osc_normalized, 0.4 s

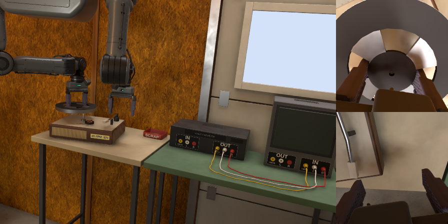R 254 -224 158, 0 0 -100, 0 -100 0, 94. L 348 30 144, 0 0 -100, 69 -72 0, 72. Base. Camera -1079 -542 469, 98 7 -21, 10 -99 9

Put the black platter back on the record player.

[-0.017, -0.067, 0.006, 0.000, 0.000, 0.000, -0.99, -0.011, -0.211, -0.065, 0.006, 0.004, 0.001, -0.23, 0.000, 0.000, 0.000]
